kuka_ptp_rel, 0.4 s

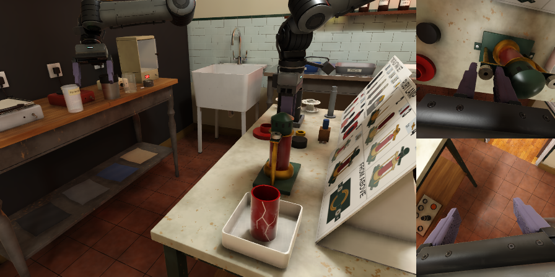R joints 29 -1 56 77 67 -101 22, 455 -475 251, 44 37 -82, 64 -77 0, 94. L joints 41 33 -82 95 -69 -40 50, 338 144 167, 0 0 -100, 100 0 0, 32. Torso joints 770. Base. Camera 1062 279 415, -80 -44 -40, -46 89 -4

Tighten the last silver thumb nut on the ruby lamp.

L: PTP_REL {A1 -7.15, A2 -0.79, A3 10.25, A4 -0.61, A5 -3.88, A6 -4.84, A7 44.30}
